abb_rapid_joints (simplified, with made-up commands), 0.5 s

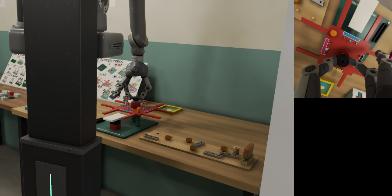R joints 4 47 1 120 -6 15 -103, 492 -23 944, 0 0 -100, -14 99 0, 31, tips 0 -29 175, 30 102 173, 0 26 178, -30 103 173. Torso joints 974. Base. Camera -848 -532 1267, 92 31 -22, 33 -94 5
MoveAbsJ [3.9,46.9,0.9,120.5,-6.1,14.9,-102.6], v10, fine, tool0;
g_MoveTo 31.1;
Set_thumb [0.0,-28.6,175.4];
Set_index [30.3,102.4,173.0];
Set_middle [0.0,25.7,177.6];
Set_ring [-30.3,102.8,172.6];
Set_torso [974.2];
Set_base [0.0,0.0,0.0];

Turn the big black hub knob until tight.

MoveAbsJ [-5.3,47.3,-9.3,120.2,24.0,16.9,-65.9], v100, fine, tool0;
g_MoveTo 16.0;
Set_thumb [0.0,-16.6,171.5];
Set_index [30.3,96.8,175.9];
Set_middle [0.0,7.8,171.7];
Set_ring [-30.3,94.2,176.7];
